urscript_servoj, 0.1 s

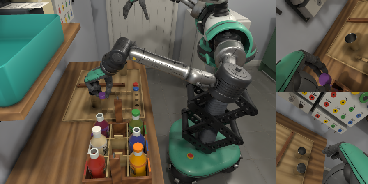R joints 126 25 -76 100 -99 100 -107, 484 -4 371, 0 0 -100, 100 0 0, 96, tips 15 -12 123, 21 106 124, 4 106 125, -13 107 122, -28 104 102. L joints 90 85 -63 87 99 -71 -16, 525 484 224, -1 -1 -100, -95 30 1, 20, tips 15 -29 124, 25 -64 126, 7 -65 125, -10 -43 55, -22 -42 51. Torso joints 192. Base. Camera 299 1026 641, 14 -80 -58, -99 -17 0
servoj([2.1968, 0.4380, -1.3312, 1.7428, -1.7334, 1.7482, -1.8740]) # right
rq_move(0) # right
set_thumb([0.015, -0.012, 0.123]) # right
set_index([0.021, 0.106, 0.124]) # right
set_middle([0.004, 0.106, 0.125]) # right
set_ring([-0.013, 0.107, 0.122]) # right
set_little([-0.028, 0.104, 0.102]) # right
servoj([1.5714, 1.4897, -1.1005, 1.5244, 1.7229, -1.2380, -0.2771]) # left
rq_move(201) # left
set_thumb([0.015, -0.029, 0.124]) # left
set_index([0.025, -0.064, 0.126]) # left
set_middle([0.007, -0.065, 0.125]) # left
set_ring([-0.010, -0.043, 0.055]) # left
set_little([-0.022, -0.042, 0.051]) # left
set_torso([0.192])
set_base([0.000, 0.000, 0.0000])

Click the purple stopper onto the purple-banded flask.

servoj([1.5498, 1.4775, -1.0949, 1.4048, 1.7486, -1.2396, -0.3932]) # left
rq_move(240) # left
set_thumb([0.018, -0.049, 0.118]) # left
set_index([0.023, -0.053, 0.122]) # left
set_middle([0.006, -0.057, 0.122]) # left
set_little([-0.021, -0.042, 0.051]) # left
set_base([0.000, 0.000, -0.0001])
